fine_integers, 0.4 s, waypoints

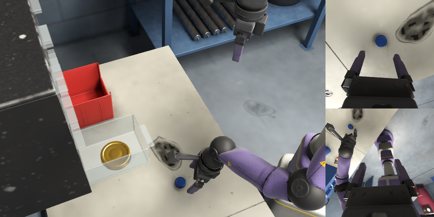R 324 50 384, 0 0 -100, 0 -100 0, 68. L 350 248 48, 33 8 -94, 25 -97 0, 68. Camera 253 706 958, 23 -57 -79, -92 -38 0
32362,5015,38435,31391,17,-18,6800,35004,24759,4836,-30274,-3855,-5370,6800

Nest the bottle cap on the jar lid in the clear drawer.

32444,4986,38410,31404,16,-13,6800,37744,25330,1680,-30251,-3881,-5421,6800
